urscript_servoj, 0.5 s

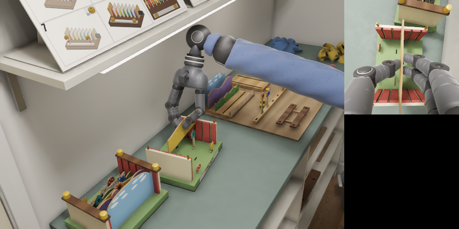R joints 42 5 59 71 -29 -105 15, 865 -632 973, 31 31 -90, 77 -63 5, 0, tips 0 -11 176, 15 10 178, -15 10 178. Torso joints 943. Base. Camera 1037 319 1595, -12 -84 -52, -98 19 -7
servoj([0.7384, 0.0910, 1.0234, 1.2404, -0.4988, -1.8240, 0.2670])
rq_move(255)
set_thumb([0.000, -0.011, 0.176])
set_index([0.015, 0.010, 0.178])
set_middle([-0.015, 0.010, 0.178])
set_torso([0.943])
set_base([0.000, 0.000, 0.0000])

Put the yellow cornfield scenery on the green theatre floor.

servoj([0.7199, 0.0965, 0.9839, 1.2351, -0.4953, -1.8038, 0.2860])
set_thumb([0.000, 0.000, 0.171])
set_index([0.015, 0.002, 0.175])
set_middle([-0.015, 0.002, 0.175])
